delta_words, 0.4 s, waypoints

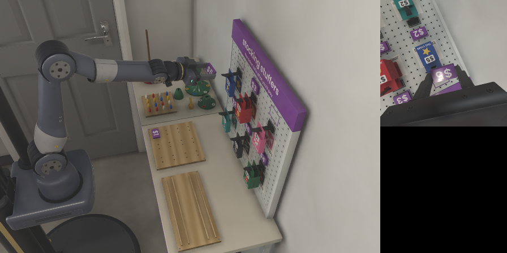R 66 779 1078, 83 32 45, -43 -15 89, 55. Base. Camera 1177, 0 71 71, 100 0 0

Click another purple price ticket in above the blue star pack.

R right 58 up 38 away 4 cw 8 tipright 15 close 10 B500500500
